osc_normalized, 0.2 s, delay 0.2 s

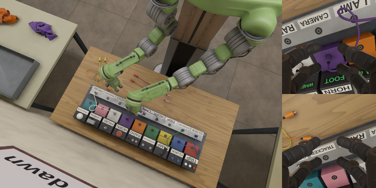R 420 -356 164, 0 1 -100, 34 94 1, 23, tips 18 -20 147, 18 20 147, -18 20 146, -18 -20 147. L 521 -175 160, 9 -3 -100, 35 94 0, 24, tips 18 20 146, 18 -20 146, -18 -20 147, -18 20 146. Base. Camera 654 -60 1237, -23 -10 -97, -40 92 0

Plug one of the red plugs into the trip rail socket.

[0.000, 0.000, 0.000, 0.000, 0.000, 0.000, 0.63, 0.000, 0.000, 0.000, 0.000, 0.000, 0.000, 0.000, 0.000, 0.000, 0.000, 0.000, 0.000, -0.002, -0.001, 0.002, 0.000, 0.000, 0.000, 0.63, 0.000, 0.000, 0.000, 0.000, 0.000, 0.000, 0.000, 0.000, 0.000, 0.000, 0.000, 0.000, 0.000, 0.000, 0.000]
